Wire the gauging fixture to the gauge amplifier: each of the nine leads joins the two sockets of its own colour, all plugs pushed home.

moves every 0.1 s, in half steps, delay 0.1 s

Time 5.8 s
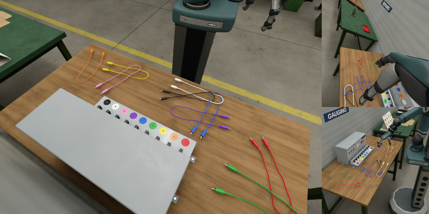C556 R577563377501600500526500403096t515488623i521606624m504606625e543483485

hold
Rm500498500
Ri498500500m500481499
Ri496500500m500456485
Ri495500500m501445462
Rm502458456
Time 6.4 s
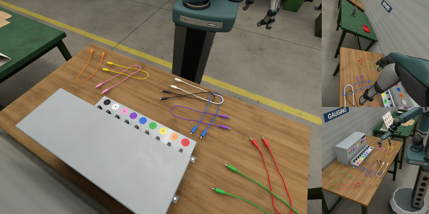C556 R577563377501600500526500403086t515488623i518605624m504573618e543483485

Ri498500500m502481468
Rm501495486
Rm501499493
Rt500501500i499499500m500500495
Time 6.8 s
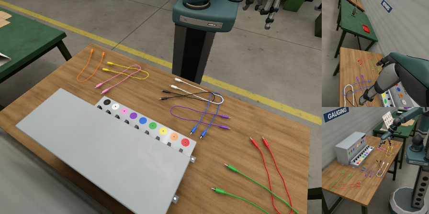C556 R577563377501600500526500403072t515488623i516605624m506544578e543483485

R493500492t500511501i499489501m500500497
R484500476499502503500t500514501
R470500457497504505500t500515501i500486501
R457500438494504508500t500513500i500487500
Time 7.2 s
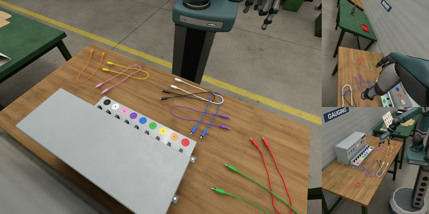C556 R575563374499600500525500403055t515499624i515595625m506544575e544482483

R447500425492504509500t500513500i500487500
R442500416493504511500t500513500i500488500
R437500413493502511500t500512500i500488500
R436500411493502513500t500510500i500488500
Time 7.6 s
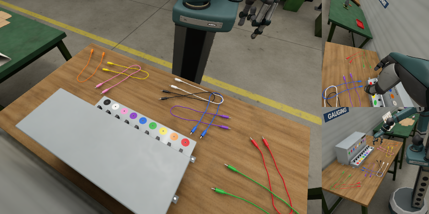C556 R565563358493600496523498403032t515514624i515579625m506544575e547481472

R438506417493500513500t500509500i500488500
R442516422493498513500t500509500i500495500
R450536434493496513500t500503500i500495500
R461556449493492513500t500503500i500498500
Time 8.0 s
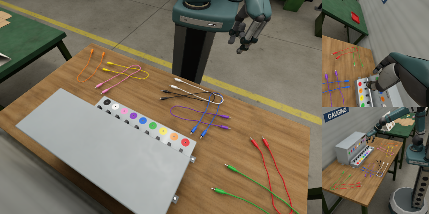C556 R553565342485599492523496403015t515526625i515567625m506543574e548482457

R472576465493490513500t500503499i501495499
R481594474493488513500t501511497i502488497m500500497
R486604481494488514500t500504499i500496499m500500499
R488608483496486514500t500507498i500493498m500500498
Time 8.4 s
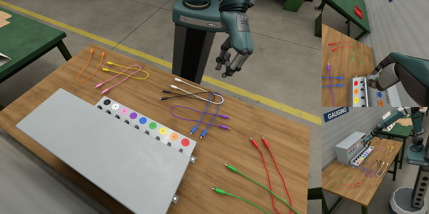C556 R548579335478597488530495405008t516530624i516562624m506543574e547485444

R489606485496488514500t499495502i498507502m500500502
R489606485495488512500i499507502
R489606485493488513500
R488606483494488514500
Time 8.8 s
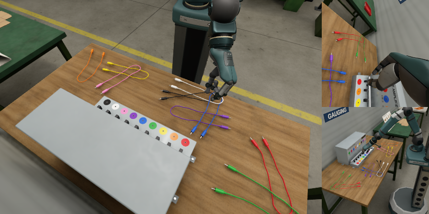C556 R545601331470594483539496408008t515530624i515563625m506543574e547491429

R488606483496488514500
R490606482496488514500
R491604484494488514500
R492600488494488514500
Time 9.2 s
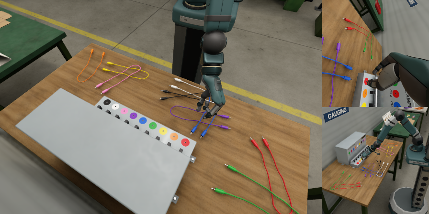C556 R542626327462589476548497412011t515528625i515565626m506544575e546502413

R493590492496488514500
R496578495495488512500
R499558498497490509500
R502540499496492508500
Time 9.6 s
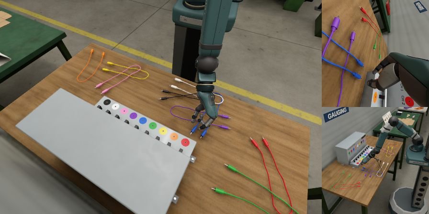C556 R540643325456585470555499417011t515528625i515565626m506544575e546516400

R502522499
R501510502499498503500
R500502500
hold
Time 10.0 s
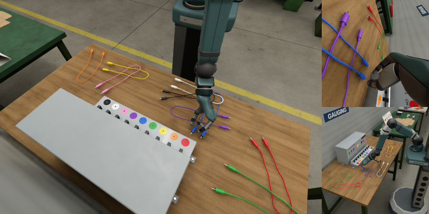C556 R541647324454583467558500418011t515528625i515565626m506544575e546520397

R500500500
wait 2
R501504502495496506500
R499508504491490511500
R501512508485486517500
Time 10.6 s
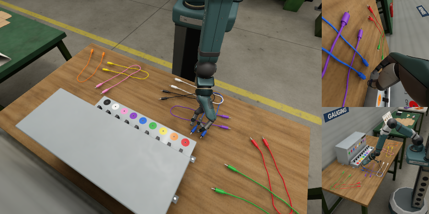C556 R541648324454582466559500419011t515528625i515565626m506544575e546521397

R501514508479482521500
R501520508476482524500
R500522506477482526500
R500526506480486523500
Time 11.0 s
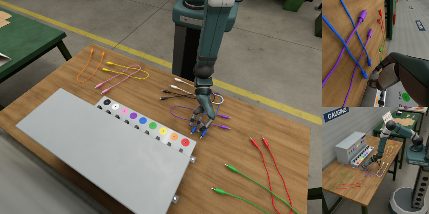C556 R540650325448569450568499427011t515528625i515565626m506544575e546526394

R502528506486490517500
R501526502492494509500
R500520500
R500510500
